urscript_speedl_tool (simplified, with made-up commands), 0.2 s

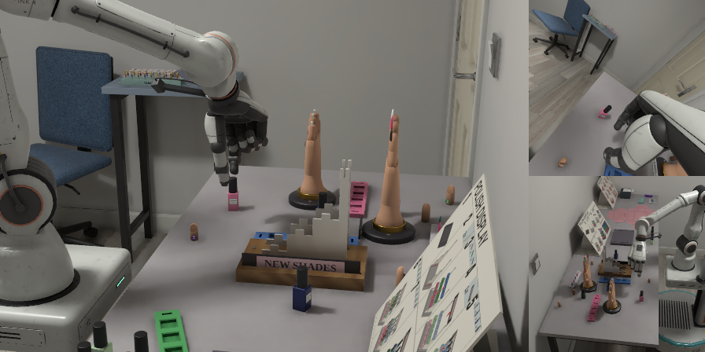R -76 491 1433, 3 100 0, 26 0 97, 25, tips 21 34 177, 21 99 178, 9 61 105, -14 57 94, -30 55 85. Base. Camera 627, 0 33 94, 100 1 0

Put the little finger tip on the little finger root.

speedl(in_tool([0.112, -0.102, 0.077, -0.02, 0.01, -1.14]), a=5)
rq_move(208)
set_thumb([0.000, 0.000, 0.000])
set_index([0.000, 0.000, 0.000])
set_middle([0.000, 0.000, 0.000])
set_ring([0.000, 0.000, 0.000])
set_little([0.000, 0.000, 0.000])
set_base([0.000, 0.000, 0.00])
